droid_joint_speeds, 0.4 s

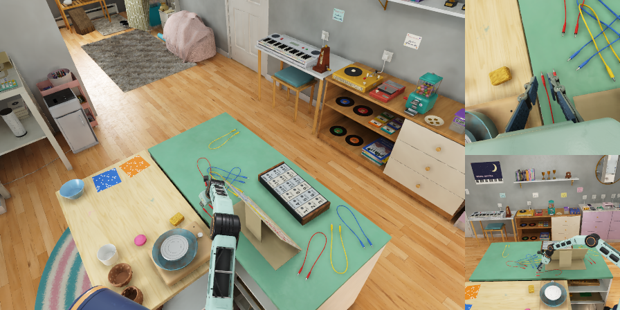R joints 9 62 20 63 2 34 -40, 781 94 83, 39 29 -87, 59 -80 -1, 26. Torso joints 344. Base. Camera -204 -107 1342, 73 3 -68, -2 -100 -6

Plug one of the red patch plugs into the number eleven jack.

[0.00, 0.03, 0.01, -0.04, 0.00, -0.01, -0.01, 0.81, 0.000, 0.000, 0.000, 0.000]
